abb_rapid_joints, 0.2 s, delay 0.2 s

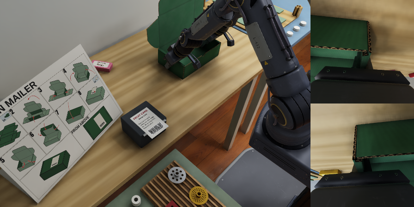R joints -36 59 -33 94 -4 9 22, 599 -89 24, 49 -1 -87, 2 100 0, 9. L joints -23 52 -24 96 -24 8 29, 602 147 27, 49 -1 -87, 2 100 -1, 10. Torso joints 492. Base. Camera -30 830 808, 49 -46 -74, -69 -72 0
T_ROB_R: MoveAbsJ [-35.7,59.1,-32.9,94.0,-3.7,9.2,22.2], vmax, fine, tool0;
T_ROB_R: g_MoveTo 8.9;
T_ROB_L: MoveAbsJ [-22.6,52.3,-24.3,95.9,-24.1,8.3,28.7], vmax, fine, tool0;
T_ROB_L: g_MoveTo 9.5;
Set_torso [492.3];
Set_base [0.0,0.0,0.0];

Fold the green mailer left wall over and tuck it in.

T_ROB_R: MoveAbsJ [-36.0,59.3,-33.2,94.2,-3.7,8.6,22.4], vmax, fine, tool0;
T_ROB_R: g_MoveTo 0.0;
T_ROB_L: MoveAbsJ [-24.1,55.2,-26.9,96.4,-23.7,4.8,30.4], vmax, fine, tool0;
T_ROB_L: g_MoveTo 8.3;
Set_base [0.1,-0.1,0.0];
